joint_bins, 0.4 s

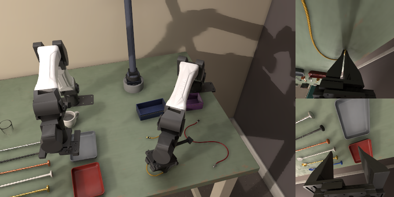R joints 1 25 75 80 92 3, 400 -294 117, 1 -3 -100, 4 100 -3, 75. L joints 29 49 59 58 81 -39, 497 58 14, 14 -26 -96, 93 36 4, 6. Camera 1028 -99 924, -71 12 -70, 16 99 0

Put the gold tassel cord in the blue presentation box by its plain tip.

128 128 128 128 128 128 255 136 96 158 116 143 111 0
